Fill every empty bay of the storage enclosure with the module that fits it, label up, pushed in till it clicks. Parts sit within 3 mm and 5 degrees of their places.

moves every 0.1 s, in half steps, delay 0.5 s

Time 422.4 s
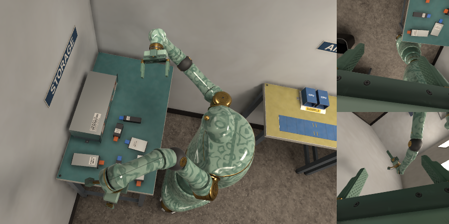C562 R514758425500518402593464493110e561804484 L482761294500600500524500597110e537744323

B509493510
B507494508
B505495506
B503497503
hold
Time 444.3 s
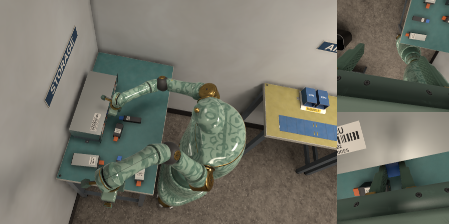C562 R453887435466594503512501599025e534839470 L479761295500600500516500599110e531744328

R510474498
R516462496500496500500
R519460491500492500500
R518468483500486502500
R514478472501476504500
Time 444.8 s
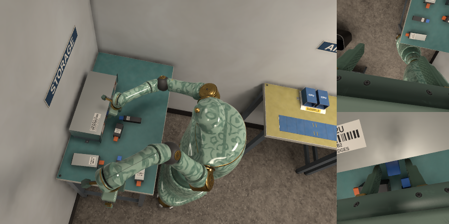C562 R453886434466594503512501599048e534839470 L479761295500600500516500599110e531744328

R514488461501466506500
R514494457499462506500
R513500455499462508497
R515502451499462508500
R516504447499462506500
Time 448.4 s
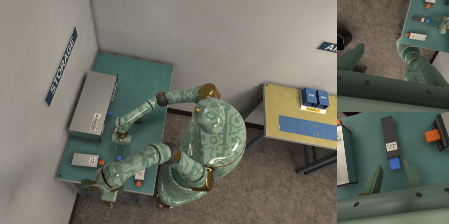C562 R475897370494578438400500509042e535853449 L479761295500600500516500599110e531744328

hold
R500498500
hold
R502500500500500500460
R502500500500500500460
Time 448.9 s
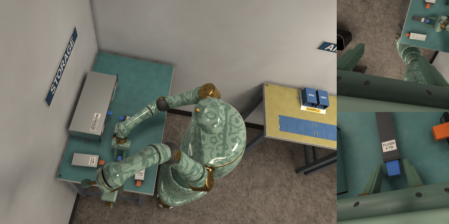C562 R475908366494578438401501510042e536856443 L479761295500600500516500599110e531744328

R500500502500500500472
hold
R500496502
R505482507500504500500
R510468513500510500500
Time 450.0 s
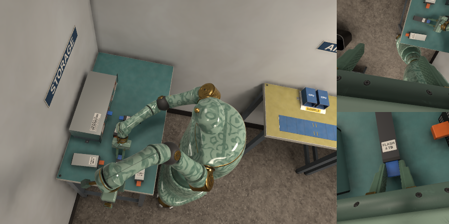C562 R475905367492578438401500514025e537856446 L479761295500600500516500599110e531744328

R534478574500538500500
R534480578498538500500
R533482582500538498500
R530484586500538498500
R526486589500540500500
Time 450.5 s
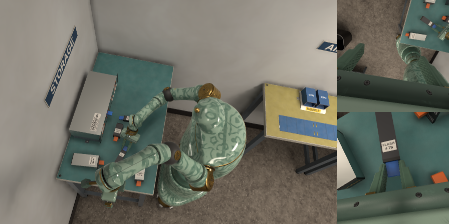C562 R483897381473578444410500543025e547860465 L479761295500600500516500599110e531744328

R524486591500540500500
R520486592500538500500
R516488591500538500500
R510490590500538500500
R506490588502540500500
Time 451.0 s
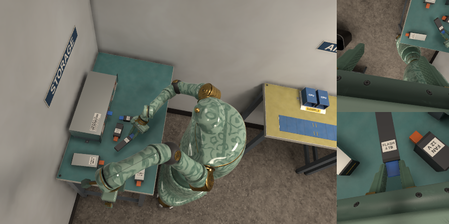C562 R492891401456578456430500571025e561860481 L479761295500600500516500599110e531744328

R503490587502540500500
R500492581500538500500
R496492578500538500500
R491492572500538500500
R488494567500538500500
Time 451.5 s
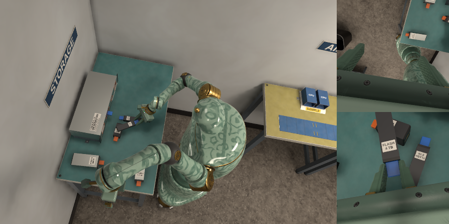C562 R497888425443578474459501591025e575856493 L479761295500600500516500599110e531744328

R483494563502534502500
R480494552502526502500
R478494538500516500500
R485498519
hold
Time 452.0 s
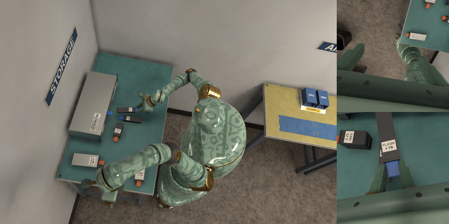C562 R496886446439579495493501600025e582852498 L479761295500600500516500599110e531744328

R500498500
R502498500500500502500
R500498500
hold
R498498500
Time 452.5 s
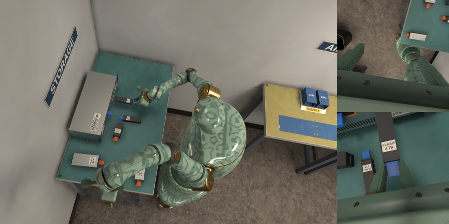C562 R491886457439579507513501599025e581851498 L479761295500600500516500599110e531744328

R488498500
R476500502500498500500
R472500502
R474500504
R474498504
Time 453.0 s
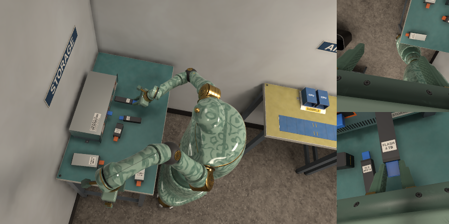C562 R491886458439579508513500599025e581851498 L479761295500600500516500599110e531744328

R470498505
R452496505
R434498508
R423498510
R421498510
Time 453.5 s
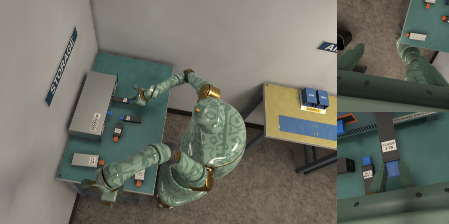C562 R485886458439579507512500599025e577852497 L479761295500600500516500599110e531744328

R429496509
R438496508
R451498508
R460498506
R457500507
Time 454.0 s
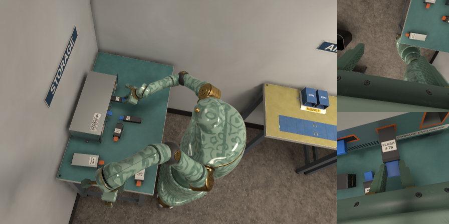C562 R471886460439579507512500599025e567853491 L479761295500600500516500599110e531744328

R455502507
R476500504
R496496501
R498496500
hold
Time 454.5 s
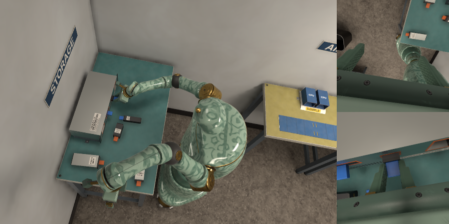C562 R459886462440580507512500599025e557853485 L481760295500600500516500599110e531744328

hold
R500496498
R502496498
hold
hold
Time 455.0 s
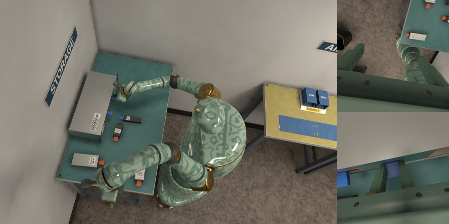C562 R456886462440580507512500599025e555852484 L479761295500600500516500599110e531744328

hold
hold
R504496499500500502523
hold
hold
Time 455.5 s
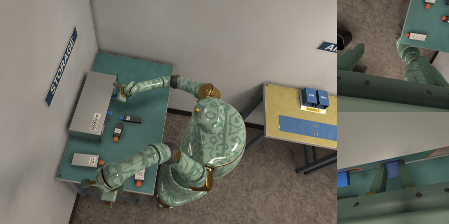C562 R456886462439579507512500599025e556853485 L479761295500600500516500599110e531744328

hold
R502498500
R510486498
R522472497
R532468497
R540476496
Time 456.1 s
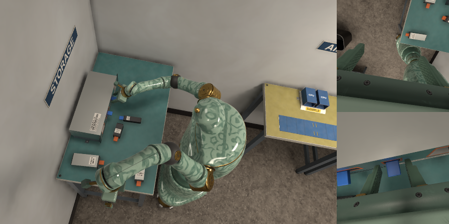C562 R456886462439579507512500599048e556853485 L480761295500600500516500599110e531744328

R549502492
R557530491
R561554491
R559566491
R547560493
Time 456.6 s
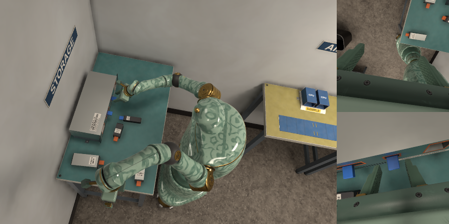C562 R461881461439579507512500599048e558852487 L479761295500600500516500599110e531744328

R534544495
R518522497
hold
hold
hold
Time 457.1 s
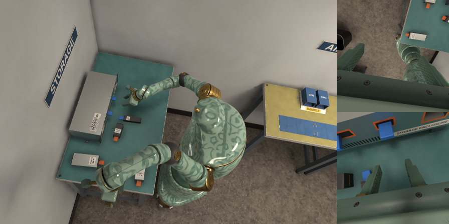C562 R476891459439579507512500599048e570855491 L479761295500600500516500599110e531744328

L491500495495500505500
L478502489489500510500
L461502482480498515500e467532521
L448502478475498520500
L441502475471500525500
L441502473469500525500
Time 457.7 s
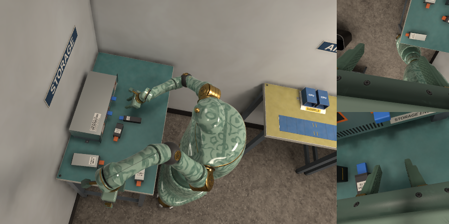C562 R479896459439579507512500599048e574857492 L479761295500600500516500599110e531744328

L439500473467498525500
L439500473470498527500
L439498473470500527500e473548520
L439498475470500527500e477546522
L439496475470500527500
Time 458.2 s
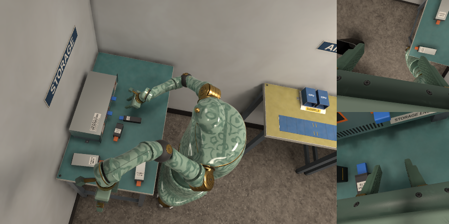C562 R479896459439579507512500599048e574857492 L469762290486597483514519597110e523753333

L439498475468500527500
L441498473467500525500
L441498475469500525500
L443496474469498525500
L441496475470498527500
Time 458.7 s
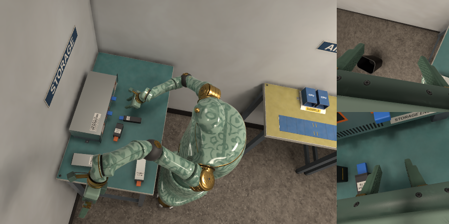C562 R479896459439579507512500599048e574857492 L453762283465583457505547588110e514766338

L441496475470500527500
L443496474469500525500
L448494476469498525500
L450494479471498523500
L461496484476500518500
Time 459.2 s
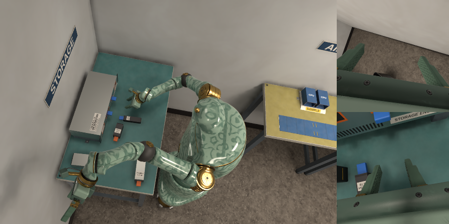C562 R479896459439579507512500599048e574857492 L437762277449559437491569572110e508780340

L474496488484502513500
L489496494
L498498498
hold
hold
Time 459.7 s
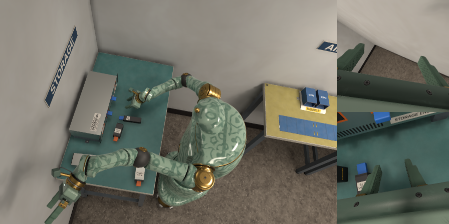C562 R479896459439579507512500599048e574857492 L422761271441528425473581551110e503793336

hold
L505496491496498499500
L512488472483496497500
L522478446468492491500
L535464426451486481500
L549446413431480472500e489544453
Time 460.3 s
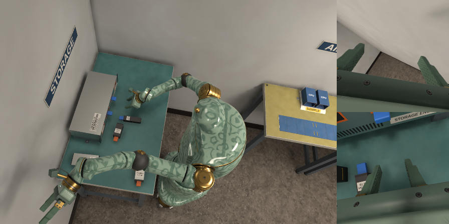C562 R479896459439579507512500599048e574857492 L418760269439519423469583546110e502796335

L566428415413472463500e490562437
L577410433398464453500e494574424
L578396470382454443500e503582415
L574390521367444438500e512586407
L558398584354432434500e527590397
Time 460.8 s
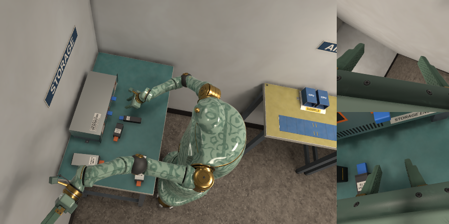C562 R479896459439579507512501599048e574857492 L424754257446502416475595519110e501800331

L534428653342424433500e539588389
L507482715330418437500e553584385
L484554764318420449500e567576382
L474640787310430465500e579562383
L481728784306444477500e588546387
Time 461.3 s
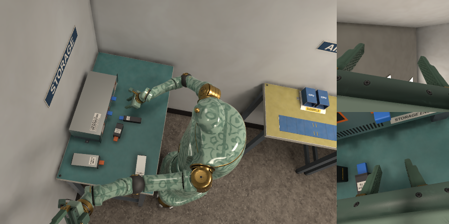C562 R479896459439579507512501599048e574857492 L442730249463439430530563428110e501818312

L511798757305468494500e591530395
L546852707312494503500e587516410
L592876650325520507500e586500416
L635866588345542508500e581484425
L669832535367560506500e573474434
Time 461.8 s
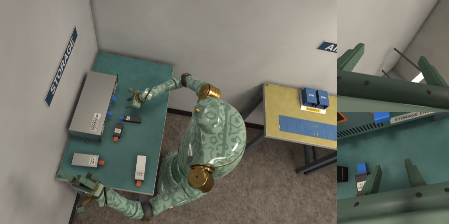C562 R479896459439579507512501599048e574857492 L440742309443423530576437482110e515838284

L685780494391570503500e560468444
L683726468413570497500
L669670456434566494500
L641618454452556493500
L603576462469542493500
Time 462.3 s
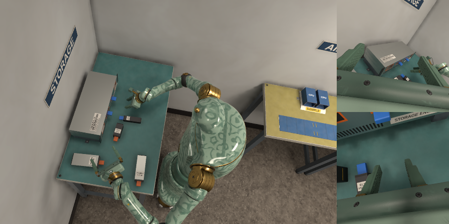C562 R479896459439579507512501599048e574857492 L461831350453522585584484551110e538842260

L561540476483524495500
L527516490493510497500
hold
hold
hold
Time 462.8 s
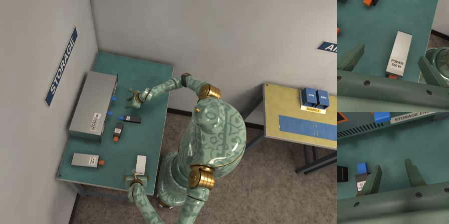C562 R479896459439579507512500599048e574857492 L503878342497572569600502501110e550834249

hold
L499514504500500500488
L497532509500500500467
L496552515
L495562517498500498491
L497566517
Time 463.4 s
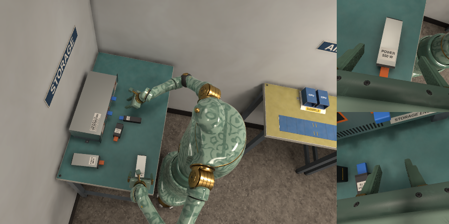C562 R479896459439579507512500599048e574857492 L508882339504576565600500494110e552833248

L497562517
L500556516
L500548514
L502536512
L501526508
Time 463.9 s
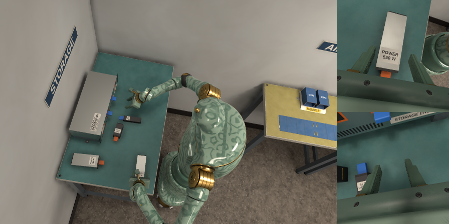C562 R479896459439579507512500599048e574857492 L507893343505576565600499494068e551840251

L501514504
hold
hold
hold
hold
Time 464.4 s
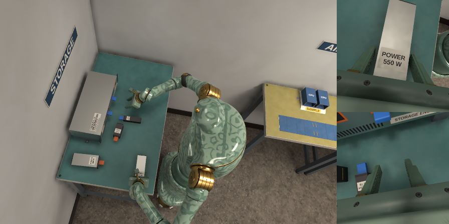C562 R479896459439579507512500599048e574857492 L507906346505576565600499494068e551849257

L500500500500500500460
L500500500500500500460
L502498500500500500460
L502498500500500500490
L500496502500500500490
L493484505500494500490
L481470511500488500500
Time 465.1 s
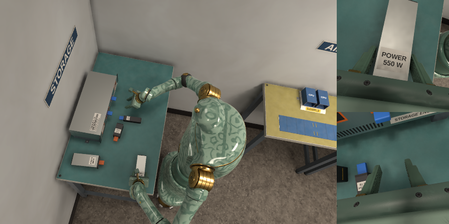C562 R479896459439579507512500599048e574857492 L507907347505576565600499494054e551850258

L467460521502478502500
L458458529504470501500
L455462535504464501500
L454466540504462501500
L452470546504462499500
L453472550502462500500
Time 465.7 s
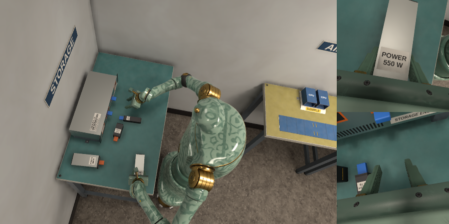C562 R479896459439579507512500599048e574857492 L504904348501577564600499500054e550850258

L456474553502462502500
L458474557504462501500
L463476560504462501500
L467478564502462502500
L472480565502462502500
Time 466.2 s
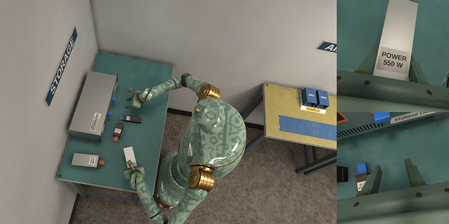C562 R479896459439579507512500599048e574857492 L492896358479577561594499533054e546854264

L478482566502462502500
L484482565503462504500
L488484565501462504500
L494486564500464502500
L497486561502464502500
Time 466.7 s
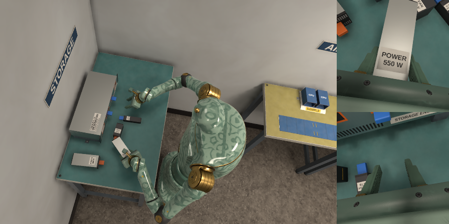C562 R479896459439579507512500599048e574857492 L481892373459577550577499564054e539864282

L503488556502462502500
L506490552500462502500
L505490548500464502500
L505492544500466502500
L499494535500474502500
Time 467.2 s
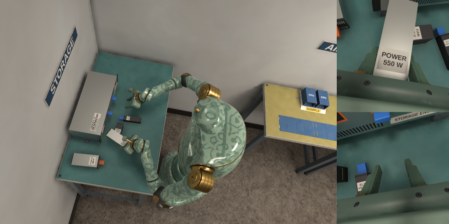C562 R479896459439579507512500599048e574857492 L477889390444576532550500587054e537872309

L498494525500484502500
L496494513500492502500
hold
hold
hold
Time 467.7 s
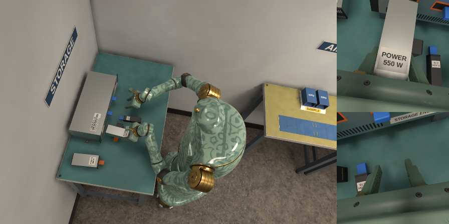C562 R479896459439579507512500599048e574857492 L478888402437577511518500598054e542873334

L504496497501500504500
L502496500
L492498501
L480500503500502500500
L476500502
L478496501
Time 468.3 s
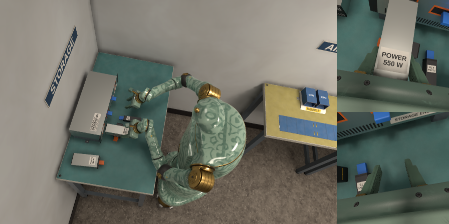C562 R479896459439579507512501599048e574857492 L477888405436577508513500599054e543872340

L478494503
L472494504
L452494505
L436494508e454464505
L428494507
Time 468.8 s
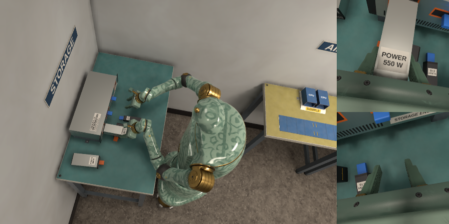C562 R479896459439579507512500599048e574857492 L473889405436577508513500599054e540871340

L428494507
L442494507
L458494504
L480494501
hold
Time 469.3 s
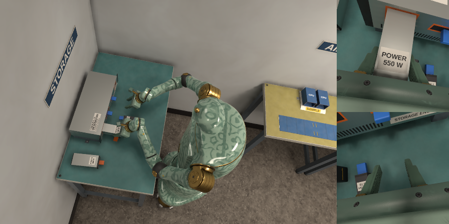C562 R479896459439579507512500599048e574857492 L463889407436577508513500599054e533865342

hold
L500498498500500502514
hold
L502498498
hold
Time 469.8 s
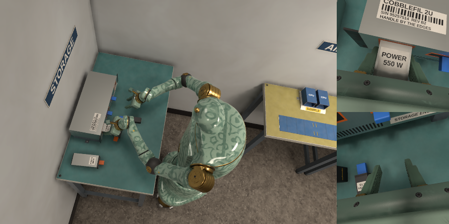C562 R479896459439579507512500599048e574857491 L449889408436577509513500599054e525857345

L504500499
L518500497
L536498494500500502500
L558498493501500504500
L569498491501500506500e539542478
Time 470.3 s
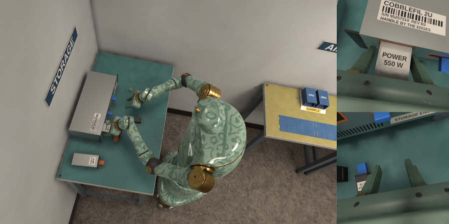C562 R479896459439579507512500599048e574857491 L449888408436576509513500599068e525856344

L561498491501498506500e533536481
L543500493
L520502497
hold
hold
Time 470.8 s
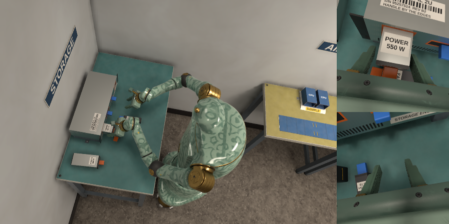C562 R479896459439579507512501599048e574857491 L458888407434575509514500599068e530862342

L500498500
L500498500500500500460
L500498500500500500460
L500498500500500500460
L500498500500500500472
hold
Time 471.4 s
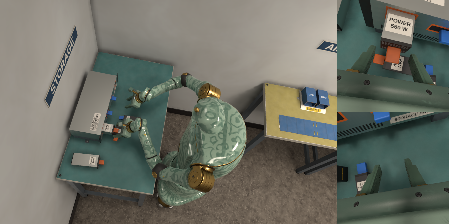C562 R479896459439579507512500599048e574857492 L465888406433574509513500599068e535867340

hold
L488500502
L468498503
L446498506
L432498506
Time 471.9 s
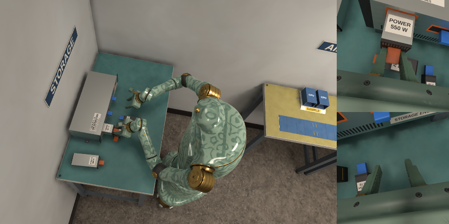C562 R479896459439579507512500599048e574857492 L465888406433574509513500599025e535867340

L434498506501500504500
L448496506
L460498504
L464500504
hold
L488498498
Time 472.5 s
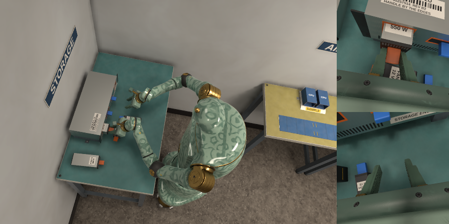C562 R479896459439579507512500599048e574857491 L456888407434574509513500599026e529862342

L493496497e496502490
hold
hold
hold
hold
